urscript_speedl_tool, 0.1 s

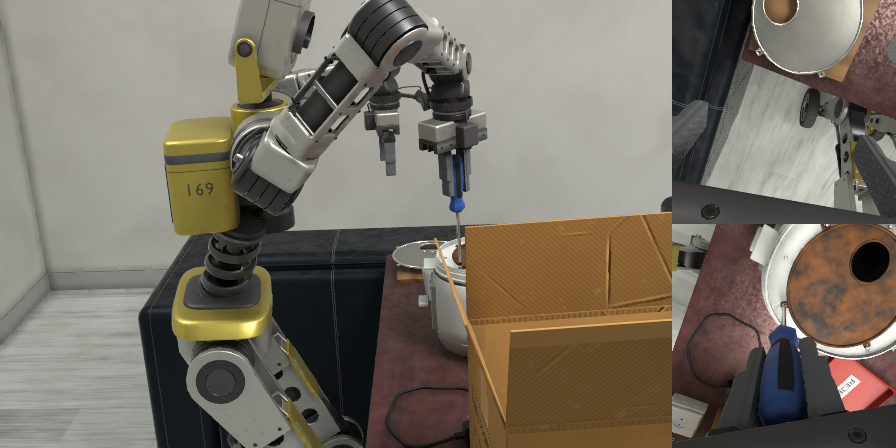R 169 495 1561, 3 100 2, 81 -3 58, 24. L 73 576 2019, 0 100 0, 6 0 -100, 110. Base. Camera 817, -2 33 94, 100 7 0

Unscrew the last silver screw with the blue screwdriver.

speedl(in_tool([0.003, 0.042, 0.000, 0.23, 0.02, -1.54]), a=5) # right
rq_move(255) # right
speedl(in_tool([0.000, 0.000, 0.000, 0.00, 0.00, 0.00]), a=5) # left
rq_move(0) # left
set_base([0.000, 0.000, 0.00])
